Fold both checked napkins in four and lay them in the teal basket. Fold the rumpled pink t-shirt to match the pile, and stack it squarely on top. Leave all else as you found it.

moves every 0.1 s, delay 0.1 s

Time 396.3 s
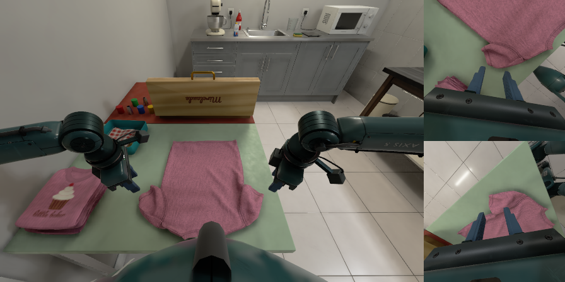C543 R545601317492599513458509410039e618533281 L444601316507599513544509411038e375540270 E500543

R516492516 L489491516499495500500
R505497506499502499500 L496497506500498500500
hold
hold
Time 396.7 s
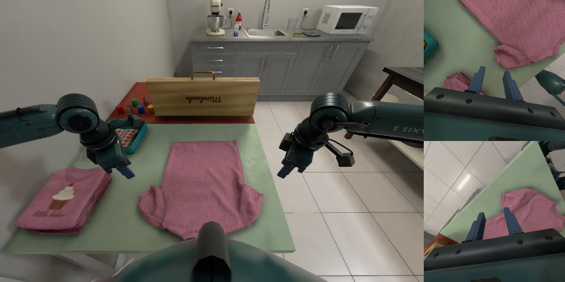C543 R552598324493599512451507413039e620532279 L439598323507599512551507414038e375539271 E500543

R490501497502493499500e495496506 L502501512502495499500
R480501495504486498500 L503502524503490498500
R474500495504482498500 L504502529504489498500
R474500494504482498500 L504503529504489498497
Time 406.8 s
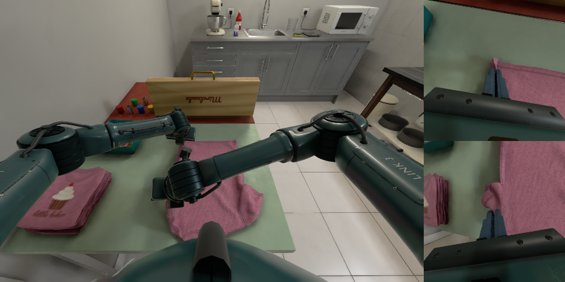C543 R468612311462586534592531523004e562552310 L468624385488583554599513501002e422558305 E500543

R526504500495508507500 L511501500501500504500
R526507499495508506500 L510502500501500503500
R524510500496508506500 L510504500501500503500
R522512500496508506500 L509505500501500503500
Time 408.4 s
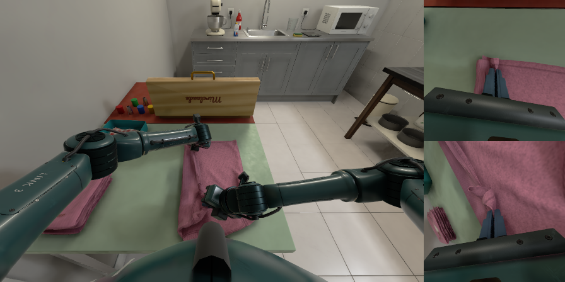C543 R493629311450580532580557482004e595568294 L479631385477578558596528501002e438562306 E500543

hold
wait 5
R497501500 L501501500
R494502501 L503501500
R493502501 L504502500
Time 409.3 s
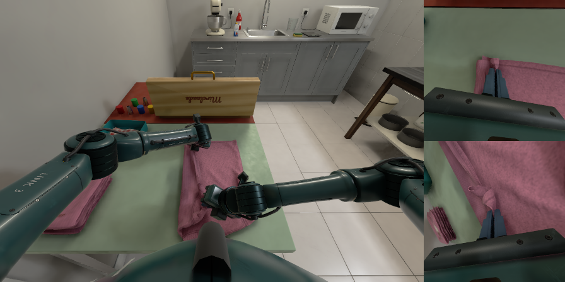C543 R493629311450580532580557482004e595569294 L479631385477578558596528501002e438562306 E500543

R494502501 L504501500
R496502501 L503501500
R497501501 L503501500
R497500500 L503501500
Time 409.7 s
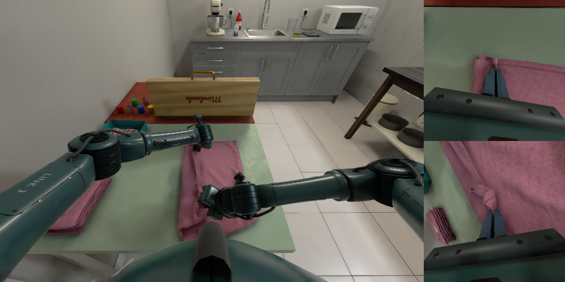C543 R491630312450580532580557482004e593570295 L480631385477578558596528501002e439563306 E500543

R498500500500501500510 L503500501500500500510
R500501500500501500506 L503500501500500500506
R501500500500500500509 L503500500500500500505
hold
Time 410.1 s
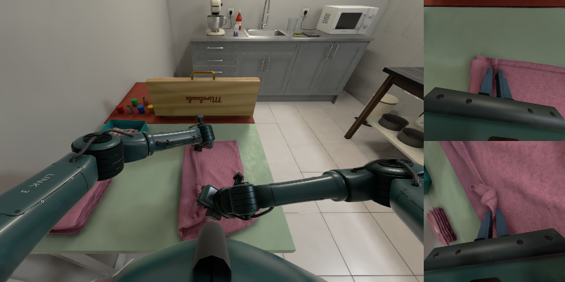C543 R490630312450580532580557481010e592570295 L482631385477578558596528501006e441563306 E500543

R502499499500500500510 L501499500500500500512
R503499499 L502499500
R503499499 L504499500
R504499499 L504500500
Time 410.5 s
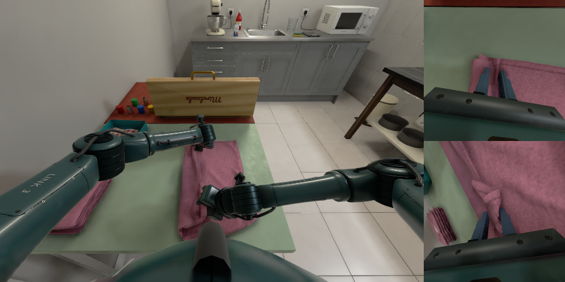C543 R491630311450580532580557481024e593570295 L483631385477578558596528501020e442563306 E500543

R506499499500500500504 L505500500500500500503
R508499499 L507499500
R509499499 L508499500
R509499498 L507500500
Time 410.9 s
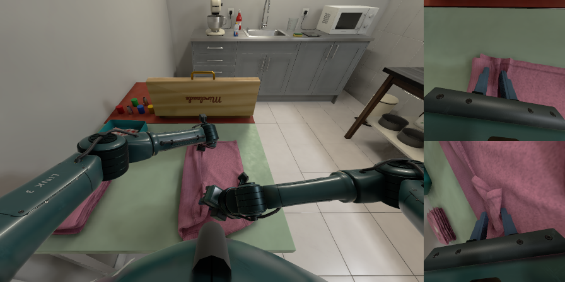C543 R494629311450580532580557481028e595569294 L485631385477578558596528501023e444563306 E500543

R509498498 L506499500
R507496498 L506497499e505495501
R507494499500500500503 L505494499500500500503
R506491498 L505491498
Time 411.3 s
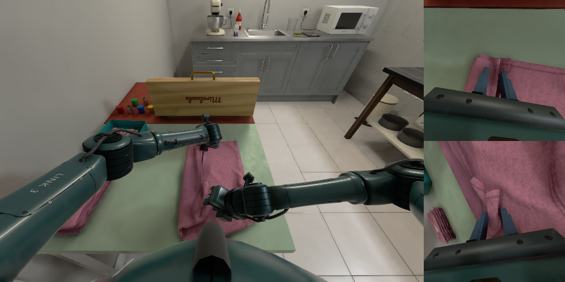C543 R497628310450580532580557481028e598568292 L488630385477578558596528501023e446563306 E500543

R506488498 L505489496
R507486499 L504487496
R507486499 L502487496
R509487500500499497500 L500488495499500498500
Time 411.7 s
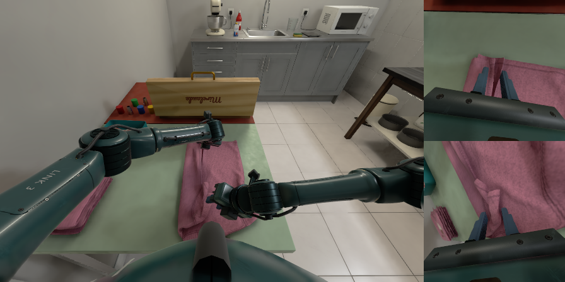C543 R500623310450580532580557481031e602565291 L489626384477578558596528501026e446561307 E500543

R511487501500499494500 L498488494497500496500
R513487502499499492500 L495487495497500494500
R515487504499499492500 L493487495497499494500
R517487506500498493500 L491487493497499495500
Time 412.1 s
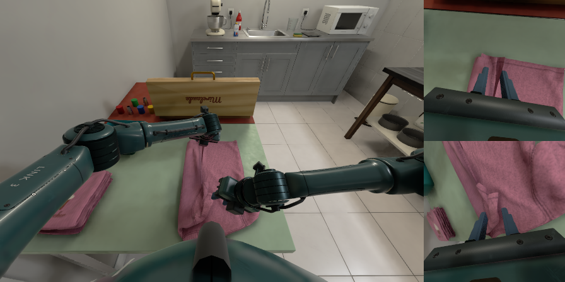C543 R505617310457585531585550482031e604559292 L488620381482581556598521500026e440558308 E500543

R519487507500498493500e506477501 L489486492496500495500
R520487508500499492500e507479500 L486486492496500494500
R522486509500499492500e508480497 L484486493497499494500
R524485510500499492500 L482486492497499495500
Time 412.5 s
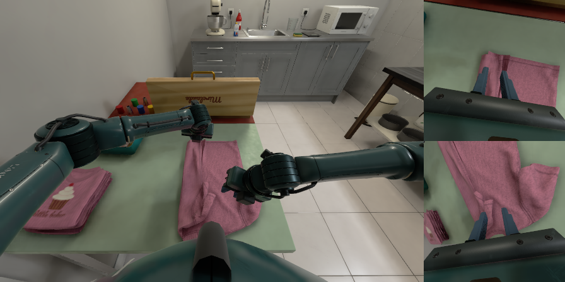C543 R513612314466589531590540484031e606550293 L483614378488585551599513500026e430555307 E500543

R526485511499499492500 L481485490496499495500e473491495
R527485513499499492500 L478485490496500495500e470489493
R529485514500499493500 L476484490497500495500
R531485515500499493500 L474485489497499495500
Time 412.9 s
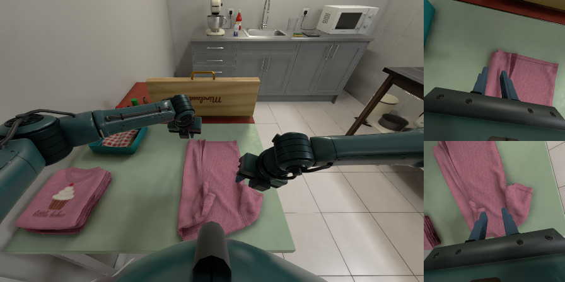C543 R524605319475592530594530486031e611542290 L474608374495588547600506500026e418551305 E500543

R530485514500499493500 L475485489497499495500
R519491509500499495500 L484490494
L494496498499500499500
hold
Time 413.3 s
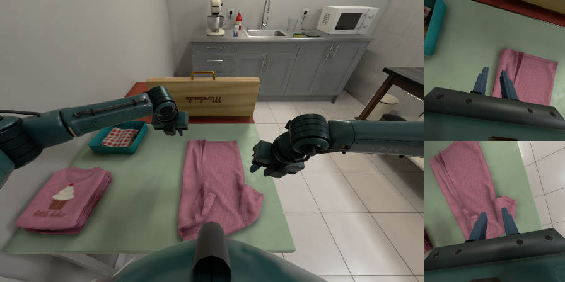C543 R534600324482594530597522487031e616537285 L466603370499590544600500501026e407549301 E500543

hold
R485507498498502500500 L496499498500501500500
R471514495495504500500 L492498496499502500503
R465517494494504500500 L489498496499503500500
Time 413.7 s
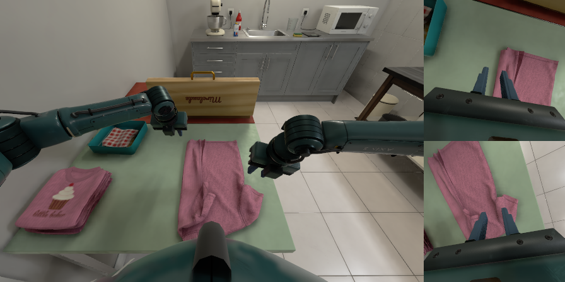C543 R530602323483594528596522485031e614538287 L465602370500590544600500500026e406549300 E500543

R467516494494505500500 L489497496499503501500
R470516494495505500500 L490497496500503501500
R471516495495505500503e472508519 L490497495500503501500
R474515495495504500500e472508516 L489498495499503501500
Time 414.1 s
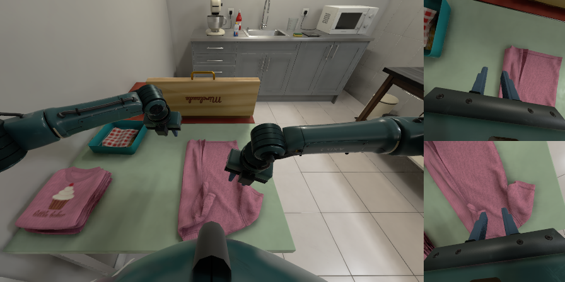C543 R517609320485597521595520476031e601542298 L461601368501590543600501496029e402548298 E500543

R476515495494504500500e476508513 L490497496499503501503
R478515496494505500500 L490497496499503500500
R480514497495505500500 L490497496500503500500
R483514497495505500500 L489498495499502501500
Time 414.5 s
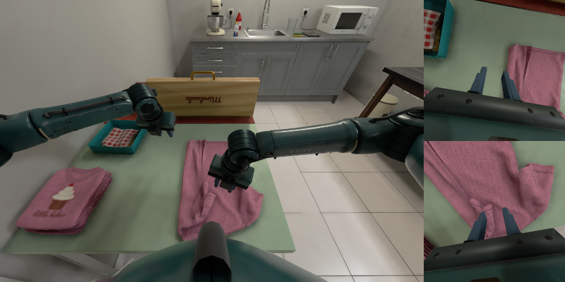C543 R507616318487598514593517468034e590546304 L456600366502591542600502491032e398547295 E500543

R487514498495504501500 L490497495499502501503
R490514499494504501503 L490497495499503501500
R492513499495504500500 L490497495500503501500
R494513499497503500500 L490497496500503501500
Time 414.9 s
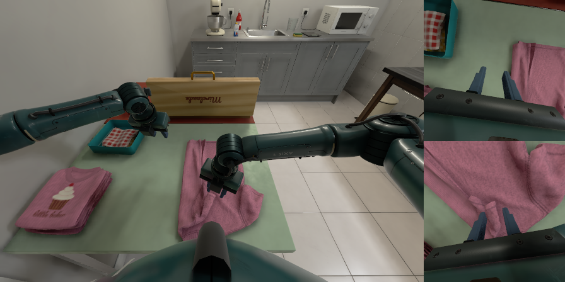C543 R501622318487599507591515461037e583551306 L452599364502591541599503487035e394546292 E500543

R496513500 L490497496499503500500
R497513500
R498512500
R498512500 L500500500
